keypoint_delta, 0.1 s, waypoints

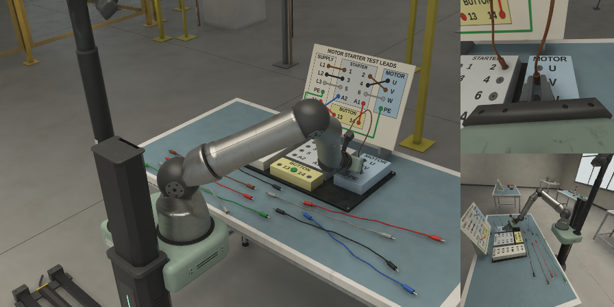R 365 980 1608, 53 48 70, 80 0 -60, 12. Base. Camera 1888, -3 49 87, 100 7 0

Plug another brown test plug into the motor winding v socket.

R500506500508505490488505505 B500500500
